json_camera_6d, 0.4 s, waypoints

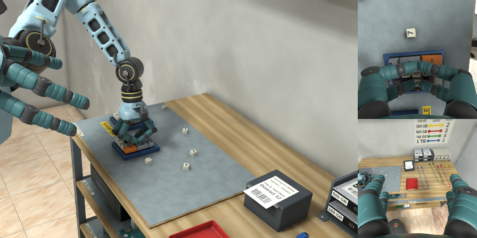R -156 -34 555, 76 26 60, 46 45 -77, 112, tips 19 -66 131, 19 66 131, -19 66 131, -19 -66 131. L -126 73 1257, 5 95 30, -89 18 -42, 0, tips 19 7 109, 19 -7 109, -19 -11 109, -19 11 109. Base. Camera 705, 5 -88 -48
{"right": {"position": [-0.156, -0.034, 0.555], "rotation": [0.469, -0.855, -0.222, 0.456, 0.450, -0.768], "gripper": 0.112, "thumb": [0.019, -0.066, 0.131], "index": [0.019, 0.066, 0.131], "middle": [-0.019, 0.066, 0.131], "ring": [-0.019, -0.066, 0.131]}, "left": {"position": [-0.126, 0.073, 1.257], "rotation": [0.450, 0.250, -0.857, -0.892, 0.175, -0.417], "gripper": 0.000, "thumb": [0.019, 0.007, 0.109], "index": [0.019, -0.007, 0.109], "middle": [-0.019, -0.011, 0.109], "ring": [-0.019, 0.011, 0.109]}, "base": [0.000, 0.000, 0.000]}

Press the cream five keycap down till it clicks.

{"right": {"position": [-0.157, -0.034, 0.555], "rotation": [0.469, -0.855, -0.222, 0.456, 0.450, -0.768], "gripper": 0.112, "thumb": [0.019, -0.066, 0.131], "index": [0.019, 0.066, 0.131], "middle": [-0.019, 0.066, 0.131], "ring": [-0.019, -0.066, 0.131]}, "left": {"position": [-0.125, 0.073, 1.258], "rotation": [0.521, 0.237, -0.820, -0.851, 0.214, -0.479], "gripper": 0.000, "thumb": [0.019, 0.009, 0.109], "index": [0.019, -0.008, 0.108], "middle": [-0.019, -0.010, 0.108], "ring": [-0.019, 0.008, 0.108]}, "base": [0.000, 0.000, 0.000]}
